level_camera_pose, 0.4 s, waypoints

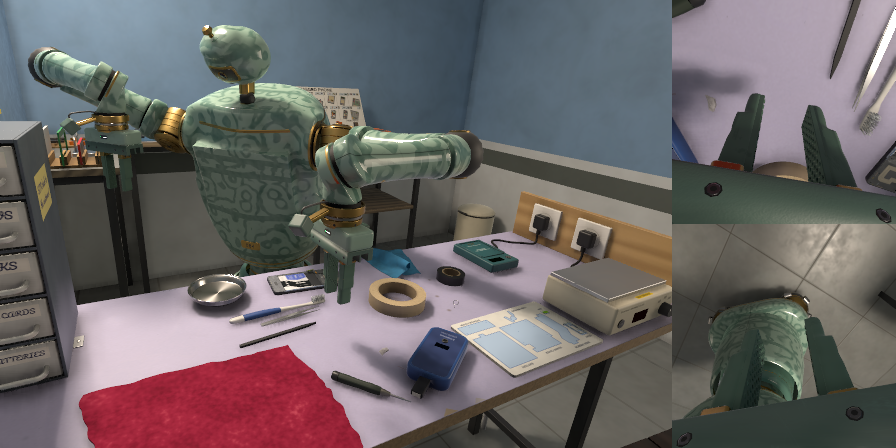R -472 249 882, -1 100 0, -95 -1 32, 32. L 19 331 591, -1 100 -1, -53 1 85, 30. Base. Camera 419, 2 34 94, 100 -5 0
R382562471499600500405499532032 L505583398499600499447501585030 B500500500

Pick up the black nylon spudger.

L476584394500600499446501584030
